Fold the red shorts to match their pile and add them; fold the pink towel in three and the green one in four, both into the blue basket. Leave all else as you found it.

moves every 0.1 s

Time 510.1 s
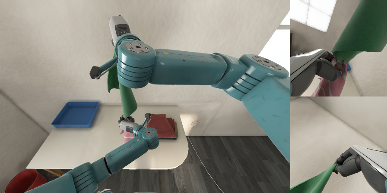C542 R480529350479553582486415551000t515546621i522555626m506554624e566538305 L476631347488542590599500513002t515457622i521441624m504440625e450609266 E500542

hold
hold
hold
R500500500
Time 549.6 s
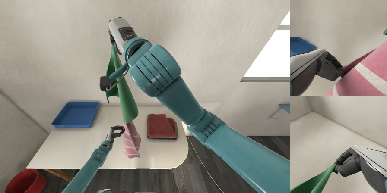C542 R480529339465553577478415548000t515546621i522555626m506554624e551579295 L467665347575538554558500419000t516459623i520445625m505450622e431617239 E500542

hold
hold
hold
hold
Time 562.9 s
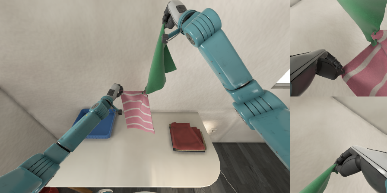C542 R525522386483555582489417554000t515546621i522555626m506554624e583562300 L463614387516564575486577438000t520457623i520444626m506453621e418602271 E500542

R497497526 L500498525503498499500
R497498526 L500499525503498499500
R497498526500500500500 L500498526504498499500
R497498526 L499498526504498499500i498529485
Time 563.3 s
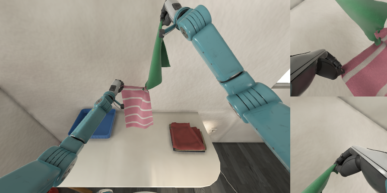C542 R523521398483556581489417554000t515546621i522555626m506554624e578557302 L463613398516560579489580441000t520457623i521443626m506454621e431601277 E500542

R497498526 L499499525503498500500
R497498524500501500500 L500500523503499500500
R498498515 L502501514
R499499505500500500500
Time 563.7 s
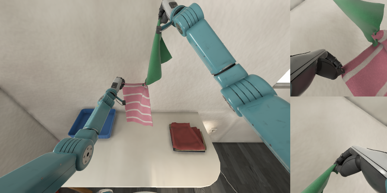C542 R522521406483556581489417555000t515546621i522555626m506554624e572552304 L464613406515558580489582443000t521456623i522443626m505455621e444596283 E500542

R500499499
Lt500470482i497527486
L501501502
hold
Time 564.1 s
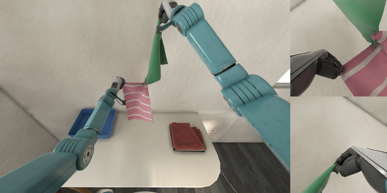C542 R522521406483556581489417555000t515546621i522555626m506554624e572552304 L464613406515557581489582444000t521452621i522442627m505456620e445596283 E500542

hold
R499499499 L500499499
hold
hold
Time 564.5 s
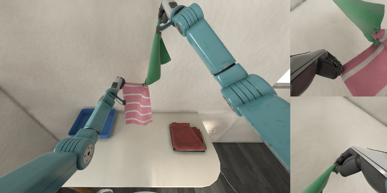C542 R522521406483556581489417555000t515546621i522555626m506554624e571552305 L464613406515557581489582444000t521452621i522442627m505456620e445596284 E500542

hold
hold
hold
hold
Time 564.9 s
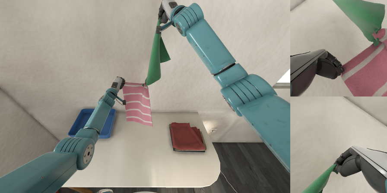C542 R522521406483556581489417555000t515546621i522555626m506554624e571552304 L464613406515557581490582444000t521452621i522442627m505456620e445596284 E500542

hold
hold
hold
R501502500 L500502500
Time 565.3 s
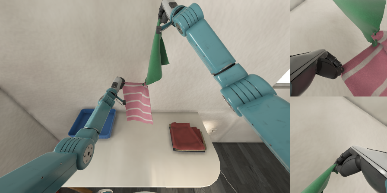C542 R522521406483556581489417555000t515546621i522555626m506554624e571552304 L464613406515557581489582444000t521452621i522442627m505456620e445596284 E500542

R500508500e494513500 L500508499e499508500
R500516500e489525500 L500516500e496517500
R499524500e488532500 L500524500e496522501
R500528500e490534499 L500528501e500520502
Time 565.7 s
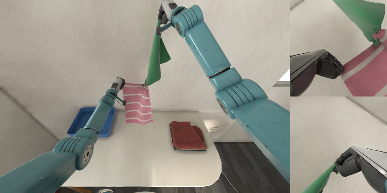C542 R522522406483556581489417555000t515546621i522555626m506554624e568554304 L464614406515557581490582444000t521452621i522442627m505456620e444595284 E500542

R500525500e492530499 L500525500e500520501
R501521500e493525500 L501521500e499521500
R501520499e493525500 L500520500e498521500
R500522500e493525500 L500521500e498521500
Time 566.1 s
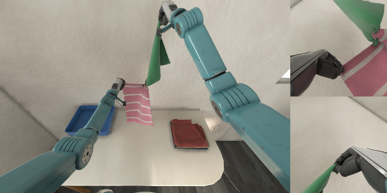C542 R522523406483556581489417555000t515546621i522555626m506554624e565557304 L464615406515557581490582444000t521452621i522442627m505456620e444594284 E500542

R499521500e493524500 L500521500e497521500
R500519500e493523500 L499519500e497522500
R500514500e492520501 L500515500e495523499
R500507500e492512501 L500508500e495515499
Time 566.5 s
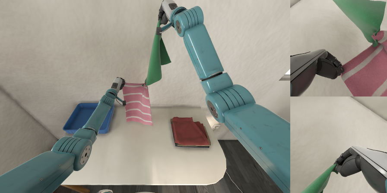C542 R522521406483556581489417555000t515546621i522555626m506554624e562558303 L464613406515557581490582444000t521452621i522442627m505456620e443595284 E500542

Re496504500 L500502499
hold
R500501499
hold
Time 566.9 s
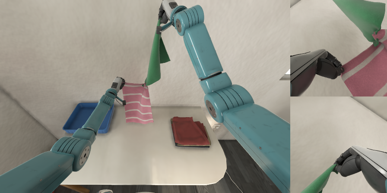C542 R522521406483556581489417555000t515546621i522555626m506554624e561559304 L464613406515557581490582444000t521452621i522442627m505456620e442596284 E500542

hold
hold
hold
hold
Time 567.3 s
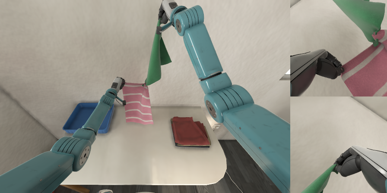C542 R522521406483556581489417555000t515546621i522555626m506554624e561559304 L464613406515557581490582444000t521452621i522442627m505456620e442596284 E500542

hold
hold
hold
hold
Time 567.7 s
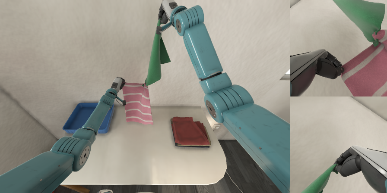C542 R522521406483556581489417555000t515546621i522555626m506554624e561559304 L464613406515557581490582444000t521452621i522442627m505456620e442596284 E500542

hold
R500506492 L500507493
R501513483499500500500e515516496 L500514485499500500500
R501517479e521519494 L500518481498500500500
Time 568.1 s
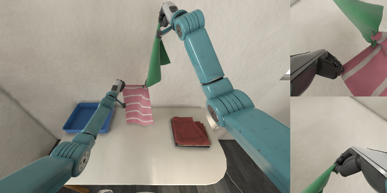C542 R523525401483556581489417555000t515546621i522555626m506554624e564563302 L464617402515558580490581443000t521452621i522442627m505456620e442599281 E500542

R501517480e521516494 L501516481
R500518480499500500500e520515493 L501517481499500500500
R501517481e520513493 L501517482499500500500
R501517480e514514493 L500517482498500500500
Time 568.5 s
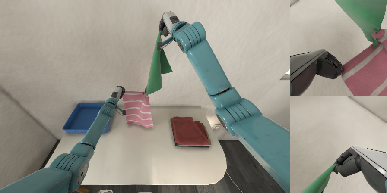C542 R523532393483557581489418555000t515546621i522555626m506554624e572569300 L464624394515560579490580441000t521452621i522442627m505456620e441605273 E500542

R500517480499500500500e510517491 L500517481
R500517480e507518491 L500517481499500501500
R500517480499500499500e503521489 L501517481499500501500
R501517480e501521489 L501517482498500500500
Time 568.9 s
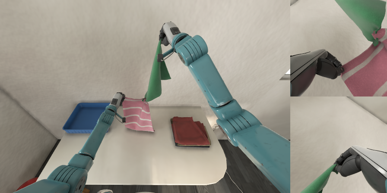C542 R523539384484557580488418556000t515546621i522555626m506554624e576578296 L464631386514562578489579439000t521452621i522442627m505456620e441610266 E500542

R501516480499500500500e503519488 L500516482
R500517480e505517488 L500517482499500500500
R500517480499500500500 L500516482499500500500
R500517479 L500517482498500500500
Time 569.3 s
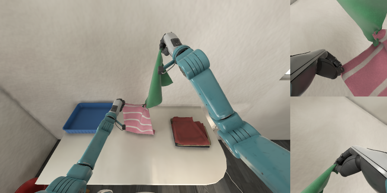C542 R523547376483558580488419557000t515546621i522555626m506554624e577585290 L464638378514563576489578438000t521452621i522442627m505456620e441613259 E500542

R500516479499500500500 L500516482498500501500
R500516480 L500517481
R500517480499500500500 L500517481499500500500
R500517479 L500517482498500500500
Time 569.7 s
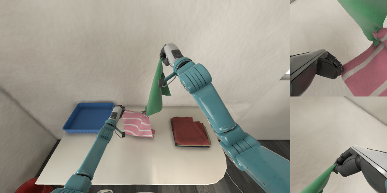C542 R523554367483559579488419558000t515546621i522555626m506554624e579592284 L464646370514565575488576436000t521452621i522442627m505456620e442615252 E500542

R500516479499500499500 L500516482
R500516479 L500516482499500500500
R500517479499501500500 L501516481499500500500
R500517479499501500500 L500516482498500500500
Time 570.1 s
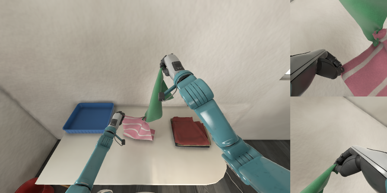C542 R523561358484560579488420558000t515546621i522555626m506554624e581599277 L464652362514566573488575435000t521452621i522442627m505456620e443617245 E500542

R500516479499500500500 L500516482
R500516479e507510484 L500517482498500501500
R500517479499500500500 L500517481
R500517479 L500515482499500500500
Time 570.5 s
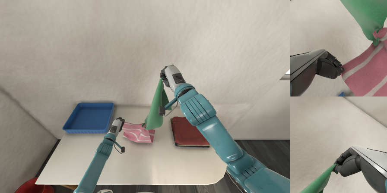C542 R523567349484560578488420559000t515546621i522555626m506554624e583603270 L464659355513568572488573433000t521452621i522443627m505456620e444618239 E500542

R499516479499500500500 L500516482498500500500
R499516479 L500516482e499500489
R500516479499500500500 L500516482498500500500e498500489
R500516478 L500516482e498501489
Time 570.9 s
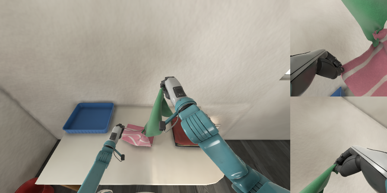C542 R523574340484561578488421560000t515546621i522555626m506554624e585608260 L464666347513570570488571431000t521452621i522443627m505456620e444618234 E500542

R500515480499500499500 L500515483499500501500e499501490
R500510487 L500509489
L500503496499500500500
hold
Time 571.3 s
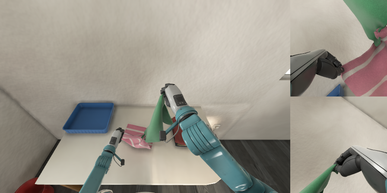C542 R523578335484561577487421560000t515546621i522555626m506554624e586610254 L464669343513571570487571430000t521452621i522443627m505456620e444618232 E500542

hold
hold
hold
hold
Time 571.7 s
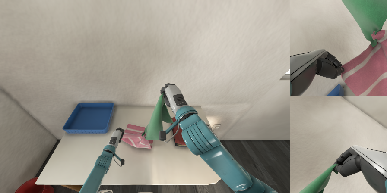C542 R523578335484561577487421560000t515546621i522555626m506554624e586610255 L464669343513571569487571430000t521452621i522443627m505456620e444618232 E500542

R500500499
hold
R500500499
L500500499
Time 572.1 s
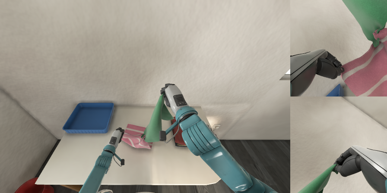C542 R523578335484561577487421560000t515546621i522555626m506554624e586610254 L464669343513571569487571430000t521452621i522443627m505456620e444618232 E500542

hold
hold
hold
hold
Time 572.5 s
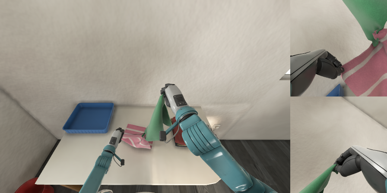C542 R523578335484562577487421560000t515546621i522555626m506554624e586610254 L464669343513571569487571430000t521452621i522443627m505456620e444618231 E500542

hold
hold
hold
hold
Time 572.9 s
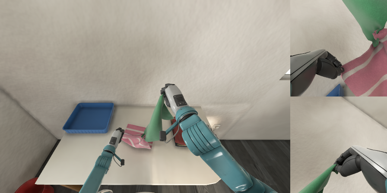C542 R523578335484562577487421560000t515546621i522555626m506554624e586610254 L464669343513571569487571430000t521452621i522443627m505456620e444618231 E500542

hold
hold
hold
hold
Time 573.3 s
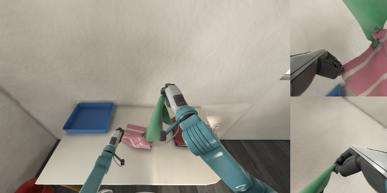C542 R523578335484561577487421560000t515546621i522555626m506554624e586610254 L464669343513571569487571430000t521452621i522443627m505456620e444618231 E500542

hold
hold
hold
hold
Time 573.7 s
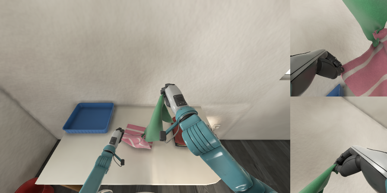C542 R523578335484561577487421560000t515546621i522555626m506554624e586610254 L464669343513571569487571430000t521452621i522443627m505456620e444618231 E500542

hold
hold
hold
hold
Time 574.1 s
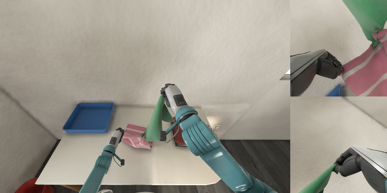C542 R523578335484561577487421560000t515546621i522555626m506554624e586610254 L464669343513571569487571430000t521452621i522443627m505456620e444618231 E500542

hold
hold
hold
hold
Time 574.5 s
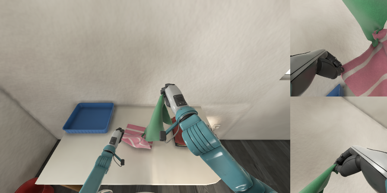C542 R523578335484561577487421560000t515546621i522555626m506554624e586610254 L464669343513571569487571430000t521452621i522443627m505456620e444618231 E500542

hold
hold
hold
hold
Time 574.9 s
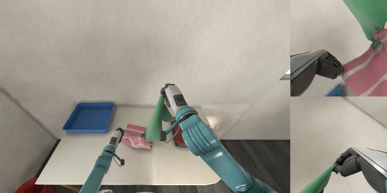C542 R523578335484561577487421560000t515546621i522555626m506554624e586610254 L464669343513571569487571430000t521452621i522443627m505456620e444618231 E500542

hold
hold
hold
hold
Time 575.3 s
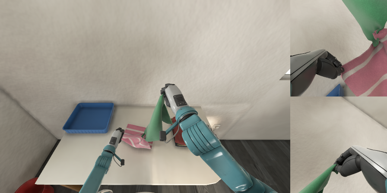C542 R523578335484561577487421560000t515546621i522555626m506554624e586610254 L464669343513571569487571430000t521452621i522443627m505456620e444618231 E500542

hold
hold
hold
hold
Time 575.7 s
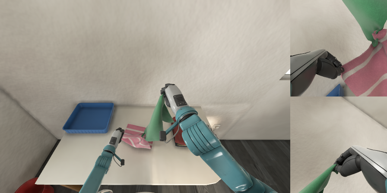C542 R523578335484562577487421560000t515546621i522555626m506554624e586610254 L464669343513571569487571430000t521452621i522443627m505456620e444618231 E500542

hold
hold
hold
hold
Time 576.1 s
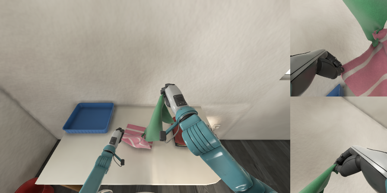C542 R523578335484561577487421560000t515546621i522555626m506554624e586610254 L464669343513571569487571430000t521452621i522443627m505456620e444618231 E500542

hold
hold
hold
hold
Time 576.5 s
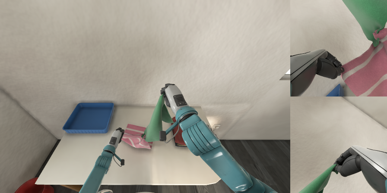C542 R523578335484561577487421560000t515546621i522555626m506554624e586610254 L464669343513571569487571430000t521452621i522443627m505456620e444618231 E500542

hold
hold
hold
hold
